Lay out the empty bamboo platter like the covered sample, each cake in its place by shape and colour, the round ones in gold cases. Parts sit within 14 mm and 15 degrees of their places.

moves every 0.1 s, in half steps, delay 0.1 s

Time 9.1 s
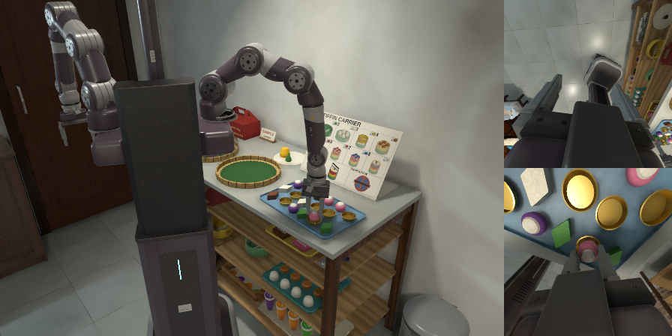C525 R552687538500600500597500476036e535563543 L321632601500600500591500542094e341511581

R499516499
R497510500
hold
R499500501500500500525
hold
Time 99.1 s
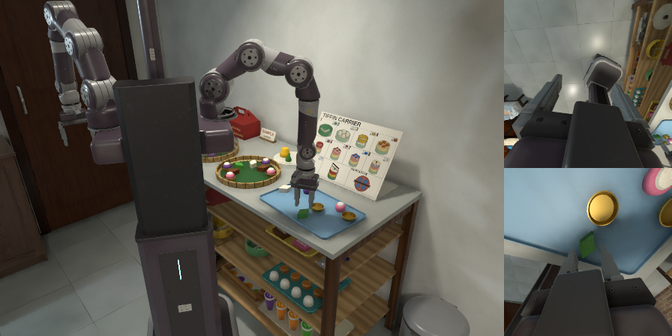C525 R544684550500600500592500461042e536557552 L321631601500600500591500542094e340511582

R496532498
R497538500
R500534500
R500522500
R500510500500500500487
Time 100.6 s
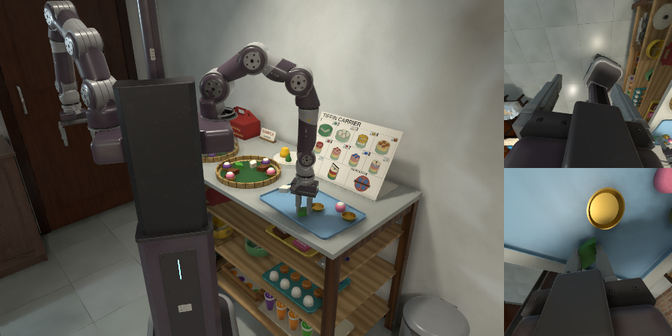C525 R543688550500600500592500461030e536561551 L321631601500600500591500542094e340511582

R497460500
R499476499
R500488500
hold
hold
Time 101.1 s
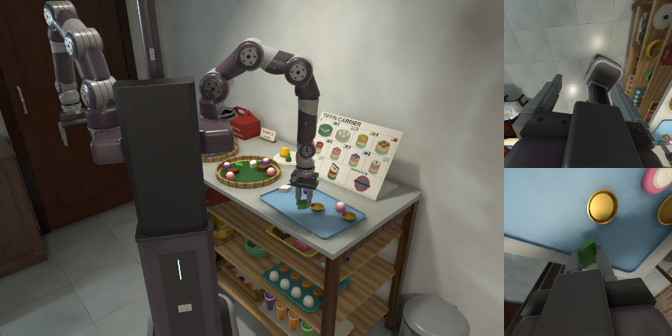C525 R543682550500600500592500461030e536555551 L321632601500600500591500542094e340511582

hold
hold
hold
R499498501
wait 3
R493486510499506499500e488490511
R485476528499512499500e479478525
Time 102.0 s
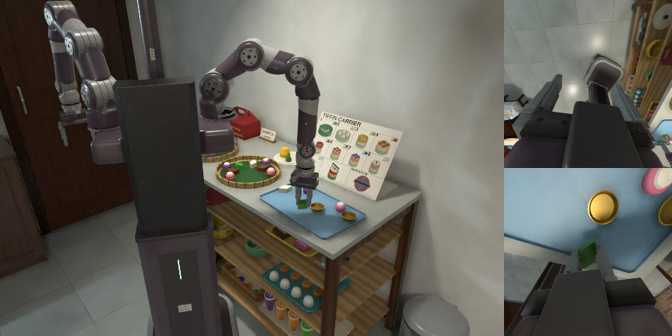C525 R543681551500600500591500459030e535554552 L321631601500600500591500542094e340511582

R471474557500520500500
R460480578500530500500
R457486586500536500500
R457492583500538500500
R461496579500538500500
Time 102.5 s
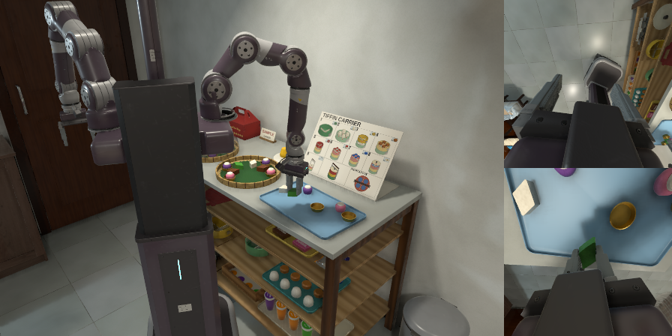C525 R534677569501600499578499437030e531550569 L321632601500600500591500542094e341511581

R463500572501540501500
R466500569501540501500
R466498567503538500500e483500570
R465500565501538499500
R468500565501540501500
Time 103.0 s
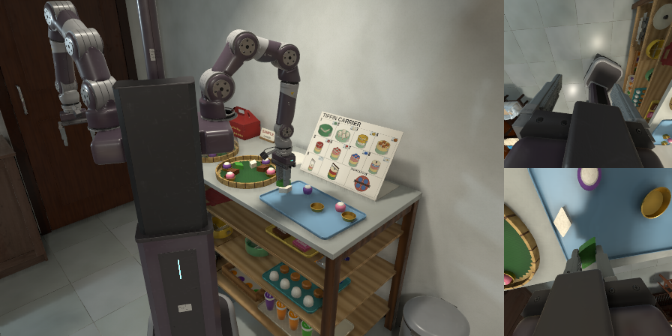C525 R525677587501600499551499414030e526549588 L321631601500600500591500542094e340511582

R469500564501540501500
R469498564501538499500
R468500565501538499500
R468500565501538501500
R466500567501540501500
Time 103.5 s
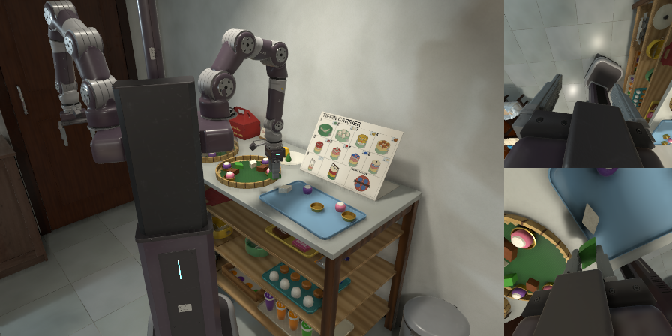C525 R517677605501600499519499402030e516550605 L320632601500600500591500542094e340511582

R466500569503540500500
R465500571503540500500
R464502576500538500500
R460508581500538500500
R460518583500536500500
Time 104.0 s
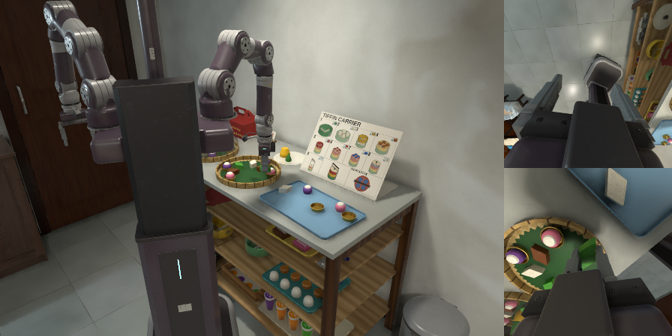C525 R507678624501600500484500401030e504551619 L320632601500600500591500542094e340511582

R467534574501530501500
R478548556501522501500
R489552529503512500500
R497548511
R501536501
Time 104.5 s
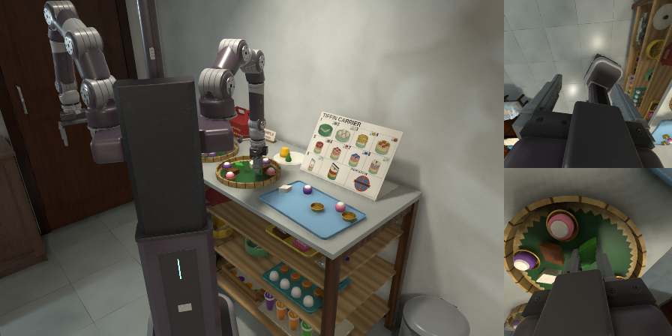C525 R502689635500600500468500405030e498563627 L320632601500600500591500542094e340511582

R503522500500500500500
R503510500
hold
hold
hold
hold
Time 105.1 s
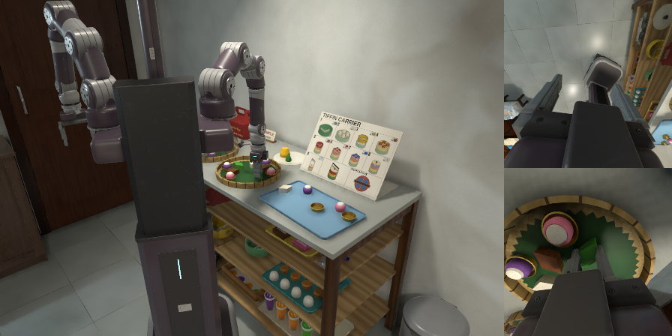C525 R502693635500600500468500405030e499566628 L320632601500600500591500542094e340511582

hold
hold
R500500497
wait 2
R501500499500500500512
hold
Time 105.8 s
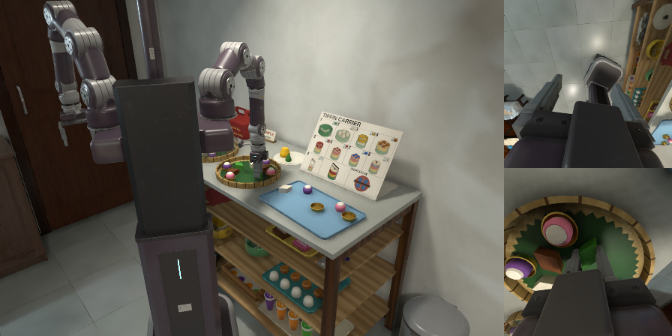C525 R503693635500600500468500405041e499566628 L320632601500600500591500542094e340511582

hold
R499498499
R499494499
R500478497
R502460493
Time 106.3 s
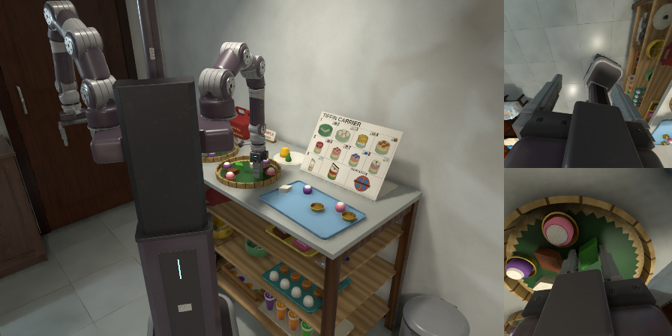C525 R503691635500600500468500405042e499564628 L320632601500600500591500542094e340511582

R519444474500498500500
R537438449500496500500
R555454427500496500500e546456435
R567474411500494500500
R572492404500494500500
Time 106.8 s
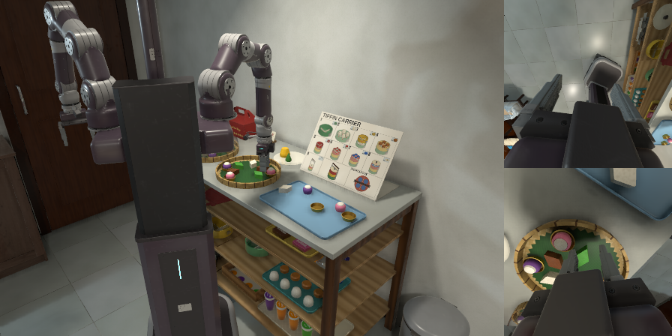C525 R513679622500600500471500404042e508553615 L320632601500600500591500542094e341511581

R573500405500494500500
R567510411499494501500e580508439
R558514422500494500500
R540518444
R524520467
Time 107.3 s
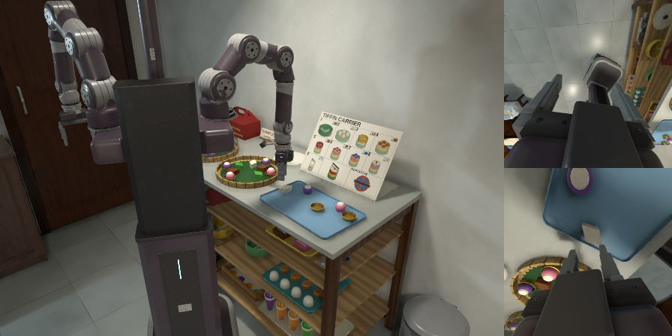C525 R529682602500600501476500403042e525554599 L321632601500600500591500542094e340511582

R512512486
R503504494
hold
hold
R500512500
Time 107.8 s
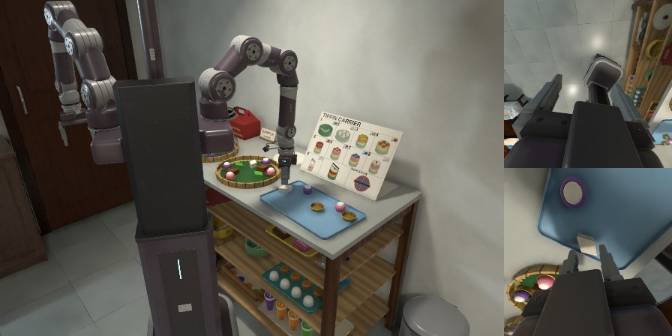C525 R531683600500600500475500403042e526556598 L321632601500600500591500542094e340511582

R500524500500498500500
R499534499
R499534499
R499526499
R500514500500500500488
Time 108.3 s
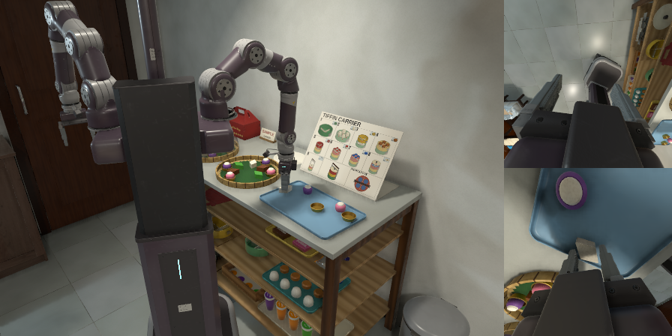C525 R531691600500600500476500403042e527564599 L321632601500600500591500542094e340511582

R499506499
R499502499
R499502499500500500497
hold
hold
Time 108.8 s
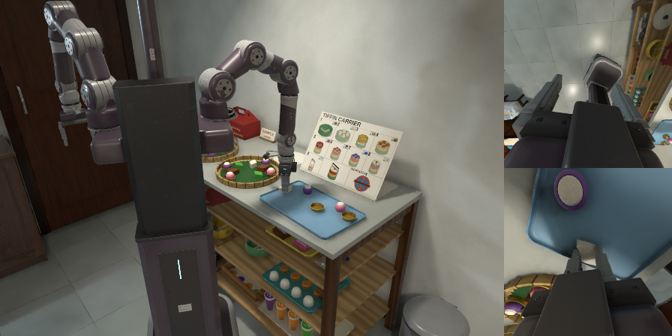C525 R531692601500600500476500403028e527565599 L320632601500600500591500542094e340511582

R499498499
R499490499
R497480497
R500464497
R500450497
R500454500
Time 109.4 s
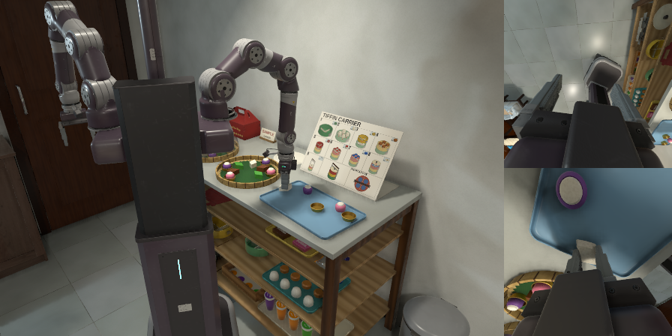C525 R531687600500600500476500403028e527558598 L321632601500600500591500542094e340511582

R499468499
R500484500
hold
R499498499
hold
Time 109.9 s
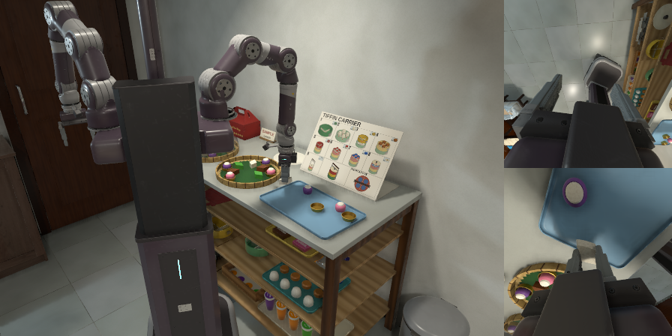C525 R531681600500600500476500403028e526554598 L321632601500600500591500542094e340511582

R497496500
R491488505500496500500
R480478513500488500500
R461476525500478500500
R442480535500470500500
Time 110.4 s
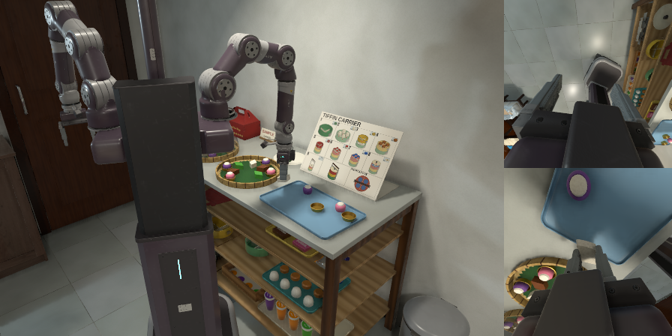C525 R526678603500600500484500401028e522551601 L321632601500600500591500542094e340511582

R436486540500466500500
R439490540500464500500
R443494536501462501500
R448498532501462501500
R449498531501462501500
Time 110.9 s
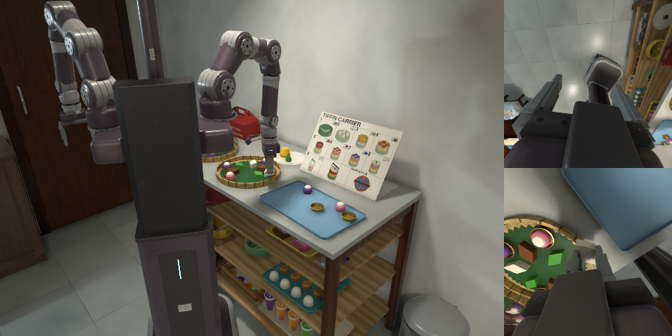C525 R511676614500600500517500401028e510549613 L320632601500600500591500542094e340511582

R449498531500462500500
R449500533500462500500
R449502533501464501500
R448504535501464501500
R445504535501464501500
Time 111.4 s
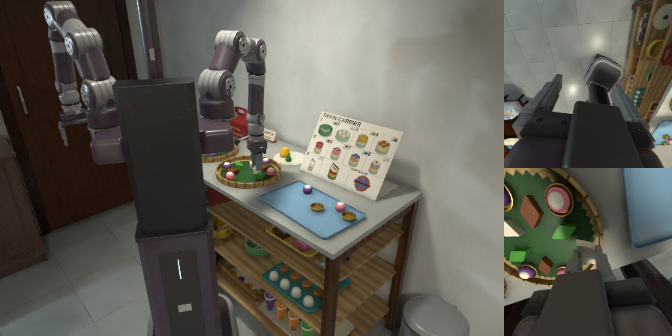C525 R498677623500600500548500412028e497549622 L320632601500600500591500542094e340511582

R443510536500464500500
R442518537500464500500
R452534531501470501500
R467548523501480501500
R485552511501490501500
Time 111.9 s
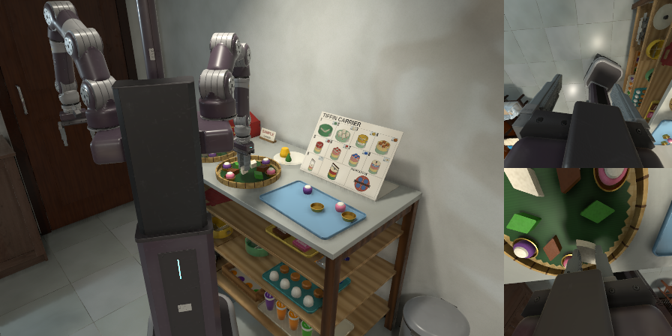C525 R485684631500600500570499429028e484556629 L320632601500600500591500542094e340511582

R497546503
R501532499
R501520499
R500508497
hold
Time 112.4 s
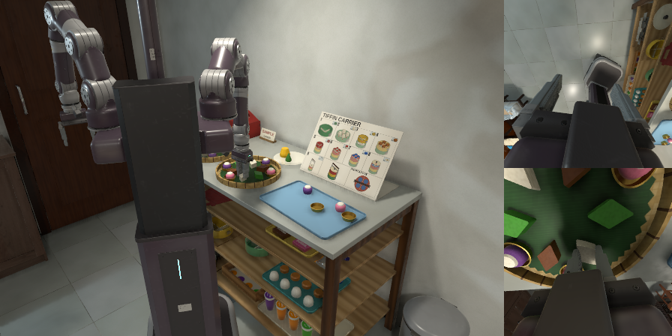C525 R484692632500600500571500430028e484564630 L320632601500600500591500542094e340511582

R500500497
hold
hold
R501500499500500500512
hold
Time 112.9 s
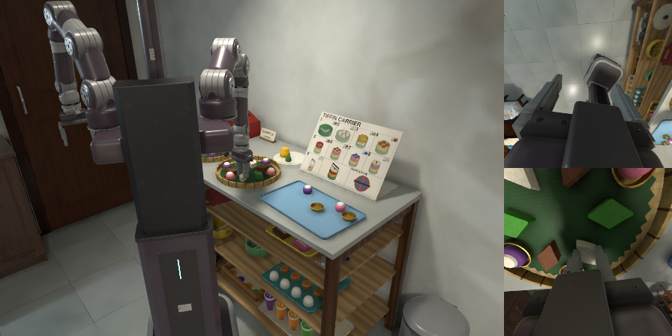C525 R484692632500600500571500430033e484564630 L320632601500600500591500542094e340511582

hold
hold
R499496499
R499480499
R504462496
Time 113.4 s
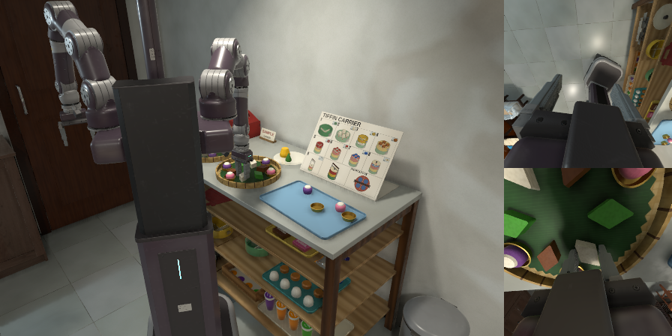C525 R484690632500600500571500430040e483563630 L320632601500600500591500542094e340511582

R529446484
R556442470500502500500
R581454458
R594472451500504500510
R601488447
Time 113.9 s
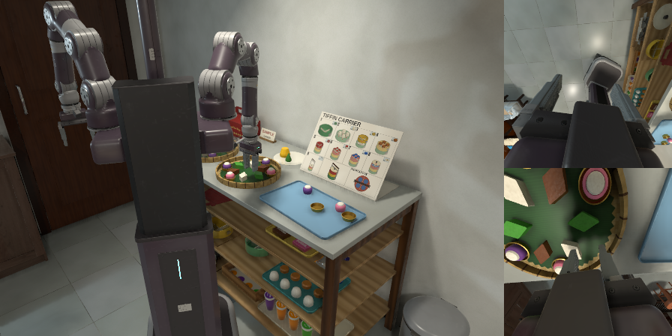C525 R499679624500600501570501429048e498551622 L320632601500600500591500542094e340511582

R603494446499504499500
R603498446499504499500
R601498447500506500500e588500448 Le501500499
R598500447
R600500446500504500500
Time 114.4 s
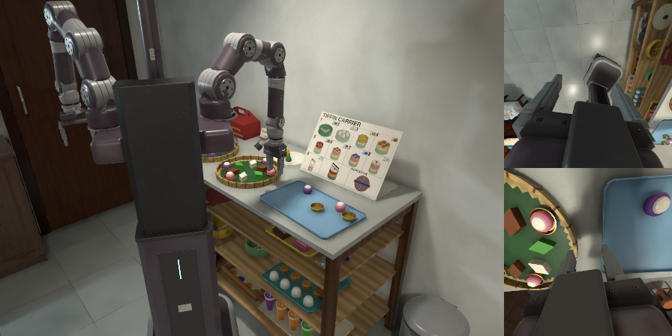C525 R525678611500600500567500426050e521551607 L320632601500600500591500542094e340511581

R601502447500504500500
R603504449500504500500
R598510453501504499500
R587514455
R559520467499502499500
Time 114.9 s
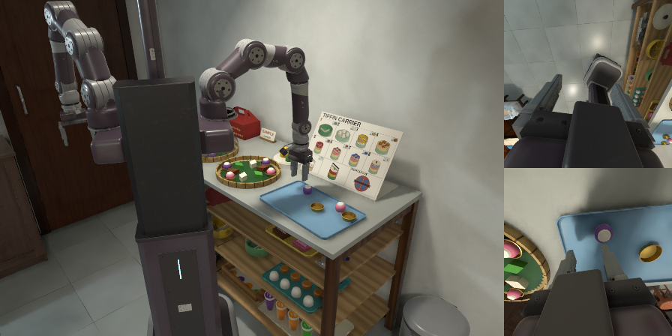C525 R550680598500600501565501424050e534555592 L321632601500600500591500542094e340511581

R536522480
R514514492
hold
hold
hold
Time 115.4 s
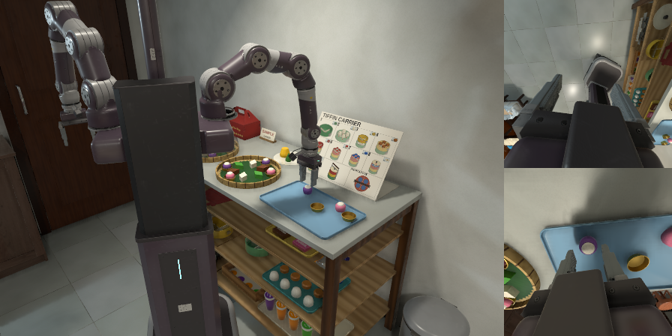C525 R554683596500600500565500424050e536559589 L321632601500600500591500542094e340511581

hold
hold
R497510497
R499522496
R499532496
R500532500
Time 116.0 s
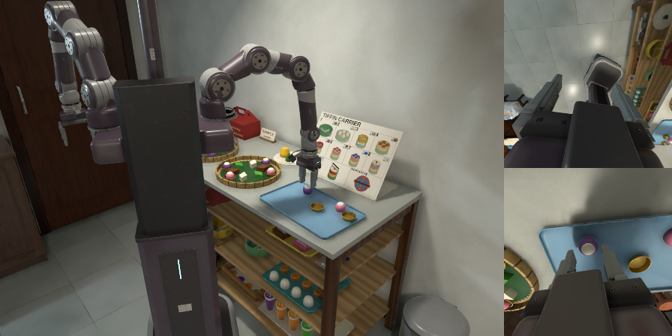C525 R554687595500600500565500424050e537563589 L321632601500600500591500542094e340511581

R499524499
R499512499500500500486
R499504499
R499502499
R499500499501500499497
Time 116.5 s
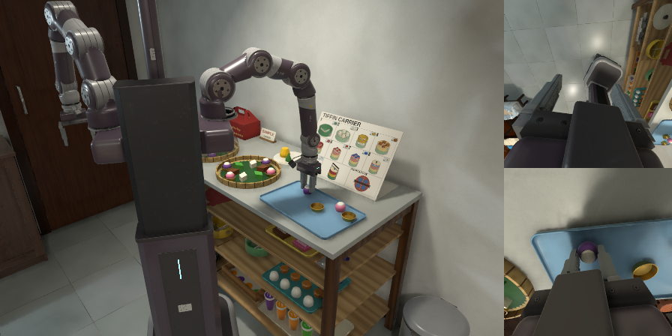C525 R554691595500600500565500424036e537567590 L321632601500600500591500542094e340511581

hold
hold
hold
R500490500
R499476499
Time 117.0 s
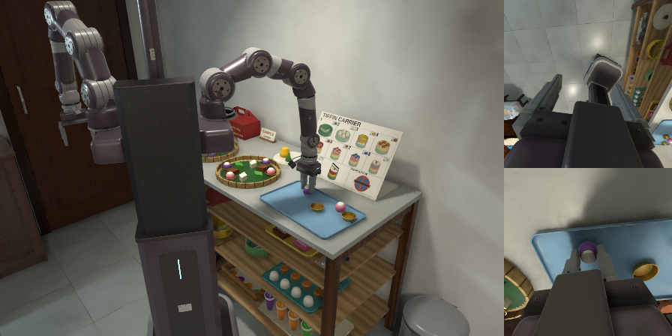C525 R554691595500600500565500424034e537566589 L321632601500600500591500542094e340511581

R499456493500500500503
R501442480500498500500
R506448451500496500500
R510464417500492500497
R511482397500490503500
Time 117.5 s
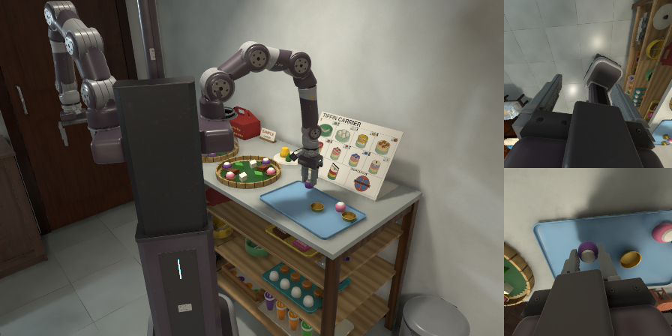C525 R555680586501600500567500426034e538555582 L321632601500600500591500542094e340511582

R513494393499490501500
R512502401500492500500
R510506414500494500500
R507508437
R503510462497498500500
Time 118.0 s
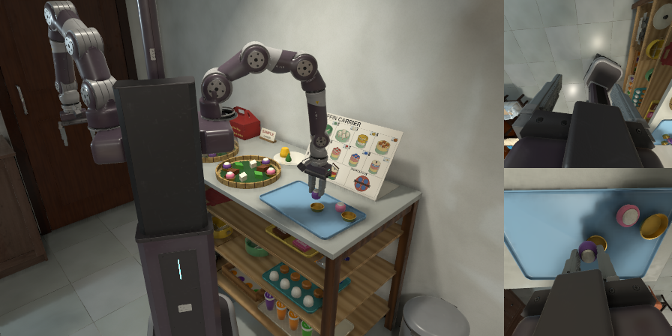C525 R558680563500600501572501430034e540555563 L321631601500600500591500542094e340511581

R501506483499498499500
R500502494
hold
hold
hold
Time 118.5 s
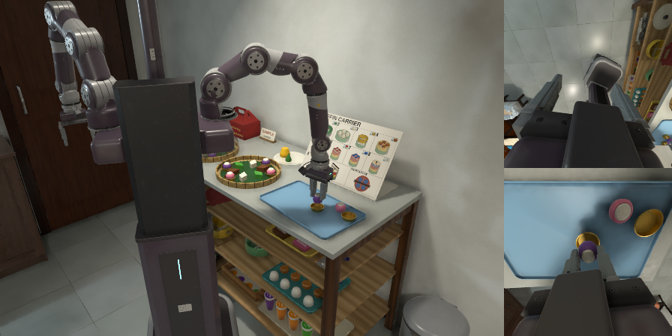C525 R559681561500600500572500431034e540556562 L321632601500600500591500542094e340511581

hold
R497498500
hold
R499496501
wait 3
R499514499
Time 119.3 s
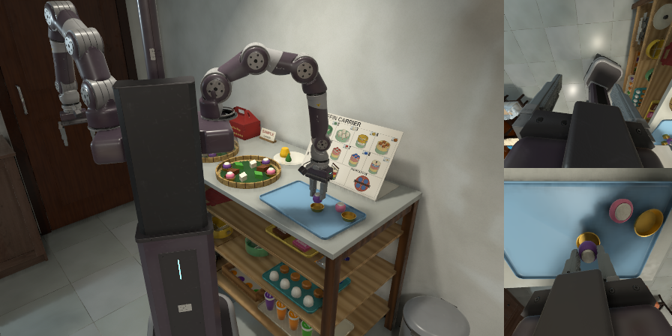C525 R559681561500600500572500431034e540556562 L321632601500600500591500542094e340511581

R499528499
R497538500
R500538500
R497530500
R497518500
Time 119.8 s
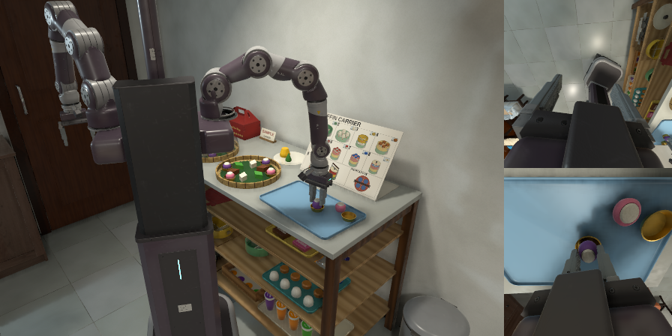C525 R558689561500600500572500431034e541564562 L321631601500600500591500542094e340511581

hold
R500500500500500500526
hold
hold
hold
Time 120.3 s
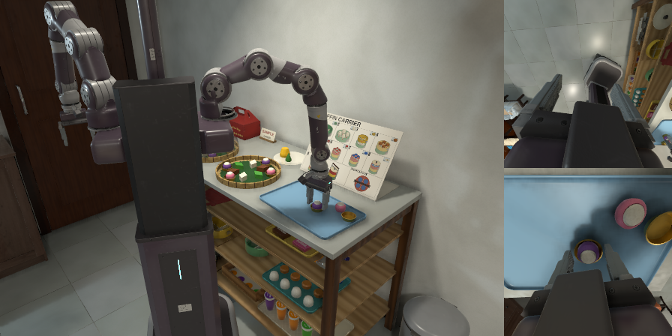C525 R558691561500600500572500431060e542566562 L321632601500600500591500542094e340511581

R499500499
R499508499
R497516500
R497514500
hold
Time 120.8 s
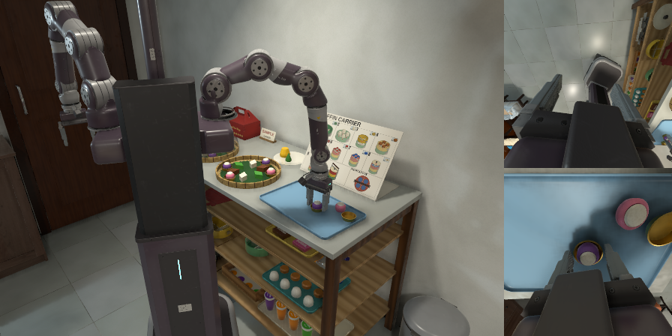C525 R558693561500600500572500431060e542568562 L321632601500600500591500542094e340511581

hold
R500498500500500500497
R500498500500500500496
R499498501500500500497
R497498500
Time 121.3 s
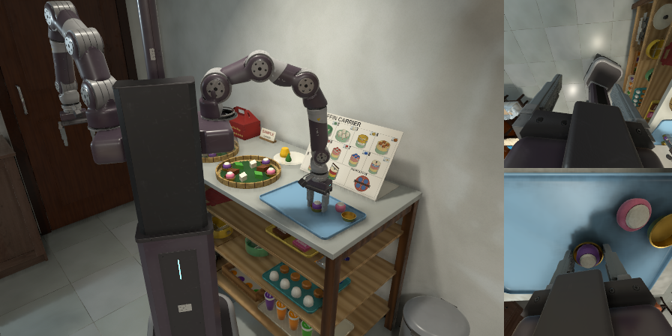C525 R558694561500600500572500431054e542568562 L321632601500600500591500542094e340511581

R499498499500500500497
hold
R500498500500500500497
hold
hold
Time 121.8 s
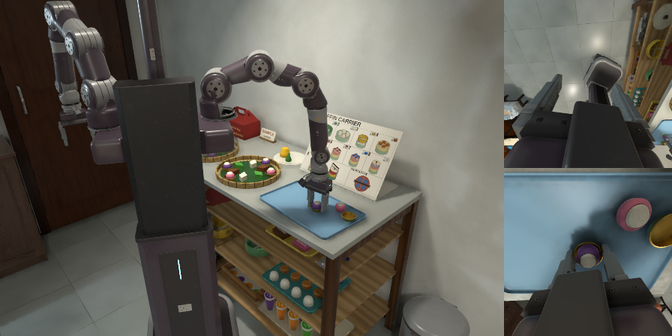C525 R558693561500600500572500431051e542568562 L321632601500600500591500542094e340511581

R497490500
R497478500
R499462499
R500450500
R497454500
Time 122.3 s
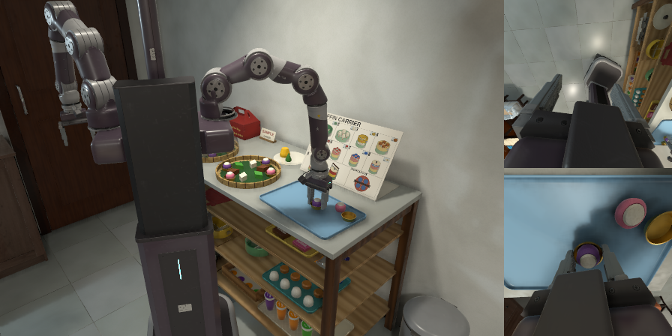C525 R558688561500600500572500431051e541561562 L321631601500600500591500542094e340511581

R497468500
R499484499
hold
hold
R499498501
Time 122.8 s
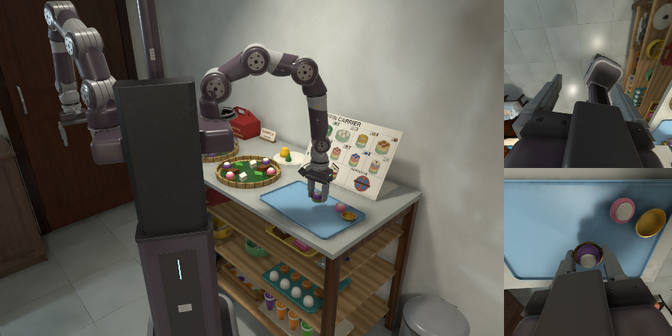C525 R558682561500600500572500431051e541558562 L321632601500600500591500542094e340511581

R497496503
R488486508500498500500
R478478518500494500500
R457474539500488500500
R435478560500484500500
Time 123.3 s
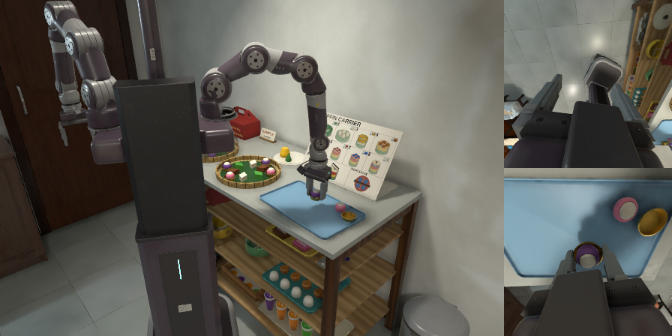C525 R556680564500600500574500433051e539553565 L321631601500600500591500542094e340511581

R421486573500478500500
R418492576500474500500
R418496576500472500500
R419498575500470500500
R419500575501470501500
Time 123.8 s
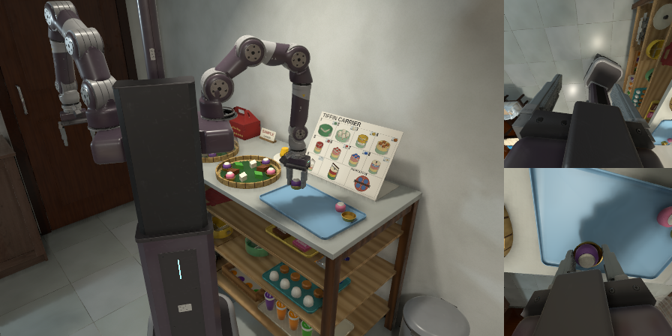C525 R536677583500600499587499450051e532550585 L321632601500600500591500542094e340511581

R418500576501468501500
R418498576501468501500
R418498576501468501500
R418502576501470501500
R418506573501472501500
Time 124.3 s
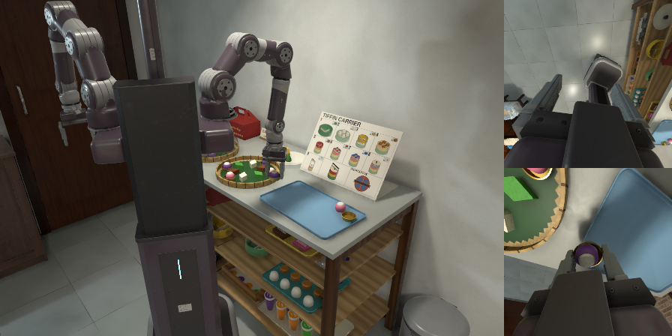C525 R515677603500600499597499477051e516550609 L321632601500600500591500542094e340511581

R419510572501476501500
R425518569501478501500
R443534553501484501500
R462550535501488501500
R482554519
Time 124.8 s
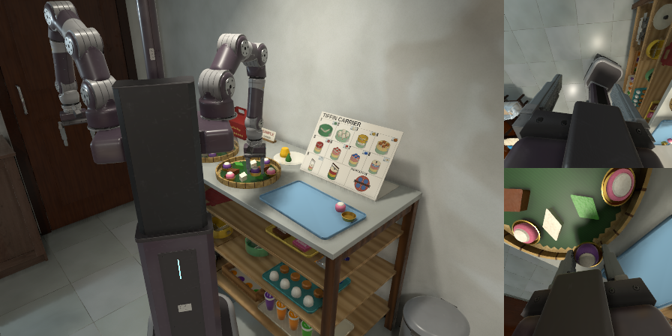C525 R497683619500600499600499495051e498557625 L320632601500600500591500542094e340511581

R495548507e505552523
R501534499503500500500e509538516
R500522497e507524507
R500510500
hold
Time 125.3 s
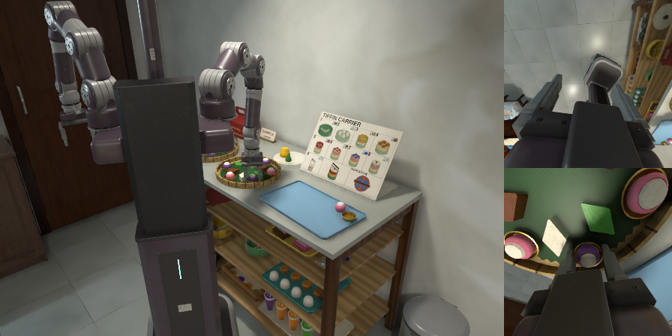C525 R495693621500600500600500497051e498566628 L321632601500600500591500542094e341511581

hold
hold
hold
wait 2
R502500496
hold
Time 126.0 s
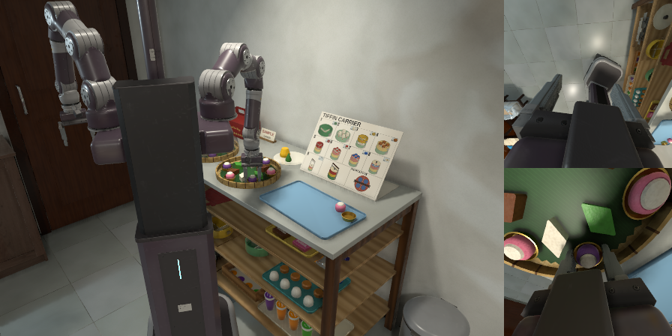C525 R495693621500600500600500497051e499566628 L320632601500600500591500542094e341511581

hold
hold
R501498499500500500512
hold
hold
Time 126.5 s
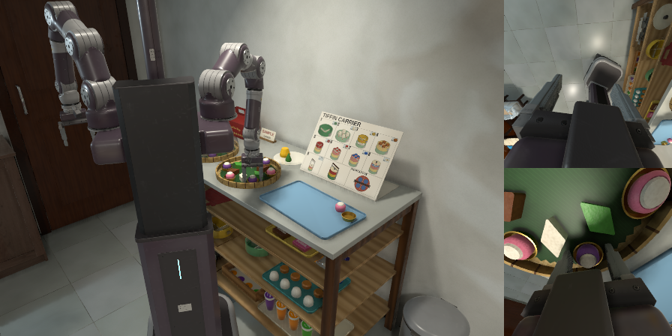C525 R496693621500600500600500497063e499566628 L320632601500600500591500542094e341511581

hold
R499490499
R499474499
R509454492
R528438477500498500500
R551440461
